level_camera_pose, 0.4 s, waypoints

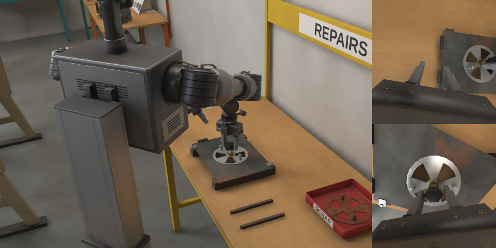R 112 1000 1605, 0 100 0, 80 0 -61, 48. L 6 951 1790, 50 86 10, 20 0 -98, 46. Base. Camera 1095, -4 48 88, 100 9 0
R528750651500600500580500439048 L502738697550586510520500402046 B500500500

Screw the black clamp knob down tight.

R528750651500600500595500469009 L502738697550586511520500402046
